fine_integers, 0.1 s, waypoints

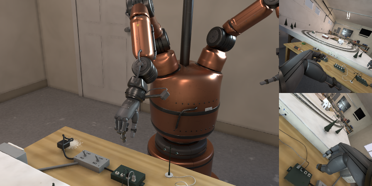R 594 -431 937, 9 -2 -100, 65 -76 7, 16, tips 13 20 105, 13 59 106, 5 37 62, -8 34 56. L 524 114 1031, 5 -94 -35, -100 -4 -3, 81, tips 13 10 103, 18 -89 104, 3 -89 105, -11 -90 102. Camera 1307 -566 1358, -91 22 -36, 23 97 0
59421,-43073,93658,28956,10797,1178,1559,1251,1952,10459,1264,5866,10571,538,3675,6250,-829,3365,5566,52364,11423,103111,14972,-14585,10675,8060,1260,1026,10333,1776,-8897,10428,332,-8946,10526,-1057,-9014,10208

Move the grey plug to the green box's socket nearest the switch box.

59452,-43060,88900,28949,10801,1169,1575,1214,2016,10496,1246,5894,10573,530,3675,6077,-887,3362,5530,52389,11425,98326,14968,-14602,10669,8060,1259,1026,10333,1776,-8897,10428,332,-8946,10526,-1057,-9014,10208
